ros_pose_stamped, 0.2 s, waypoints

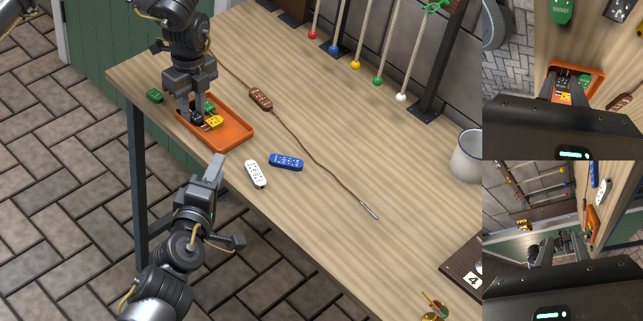R 568 327 118, 26 97 0, 0 0 -100, 34. L 503 561 22, 9 -10 -99, 72 70 0, 29. Camera 580 -579 1163, 2 66 -75, 100 5 7
right_pose: {position: {x: 0.5677, y: 0.3268, z: 0.1180}, orientation: {x: -0.702, y: 0.093, z: -0.091, w: 0.700}}
right_gripper: {position: 0.0338}
left_pose: {position: {x: 0.5032, y: 0.5613, z: 0.0223}, orientation: {x: 0.389, y: 0.919, z: -0.028, w: 0.062}}
left_gripper: {position: 0.0288}

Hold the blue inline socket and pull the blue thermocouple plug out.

right_pose: {position: {x: 0.5687, y: 0.3283, z: 0.1187}, orientation: {x: -0.701, y: 0.094, z: -0.091, w: 0.701}}
left_pose: {position: {x: 0.5034, y: 0.5616, z: 0.0349}, orientation: {x: 0.389, y: 0.919, z: -0.028, w: 0.062}}
left_gripper: {position: 0.0388}
